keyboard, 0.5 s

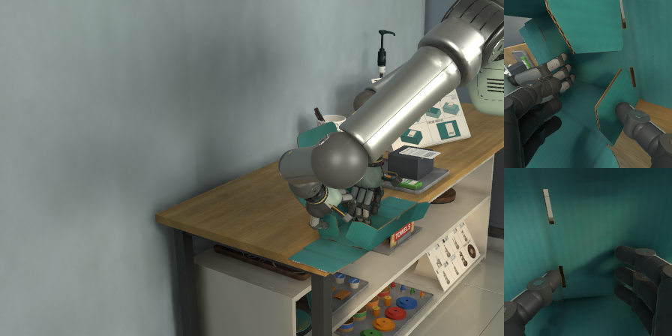R 296 702 1649, -4 100 1, -64 -2 -77, 56, tips 0 -37 145, 23 36 146, 0 36 146, -23 35 146. L 187 644 1519, 38 64 67, -71 67 -24, 56, tips 0 38 145, 23 -35 146, 0 -35 146, -23 -36 146. Base. Camera 1473, -1 32 95, 100 4 0

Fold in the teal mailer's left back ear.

R> x2 L> d16 f15 w49 k1 q10 j1 x2 thumb 0 -1 0
